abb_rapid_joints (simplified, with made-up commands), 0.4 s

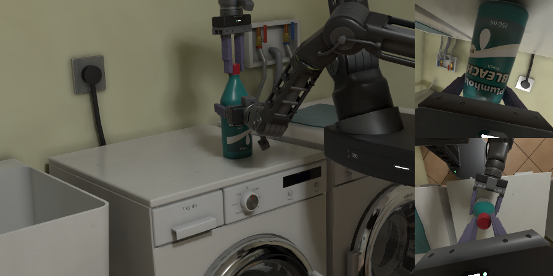R joints 105 -27 31 114 9 71 2, 189 -516 1104, 0 1 -100, 98 19 0, 35. L joints -56 83 10 80 124 52 -166, 185 -534 993, -28 -96 0, 96 -28 0, 83. Torso joints 592. Camera 1299 981 1355, -54 -81 -23, -82 57 -5
T_ROB_R: MoveAbsJ [105.0,-27.1,30.5,114.0,9.0,70.8,2.3], v10, fine, tool0;
T_ROB_R: g_MoveTo 34.6;
T_ROB_L: MoveAbsJ [-55.6,82.7,10.4,80.3,124.3,52.1,-165.7], v10, fine, tool0;
T_ROB_L: g_MoveTo 83.0;
Set_torso [592.0];

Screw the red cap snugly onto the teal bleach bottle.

T_ROB_R: MoveAbsJ [108.9,-28.1,32.9,114.6,11.2,70.0,51.4], v40, fine, tool0;
T_ROB_R: g_MoveTo 30.5;
T_ROB_L: MoveAbsJ [-55.6,82.7,10.4,80.4,124.2,52.3,-165.8], v10, fine, tool0;
T_ROB_L: g_MoveTo 77.9;
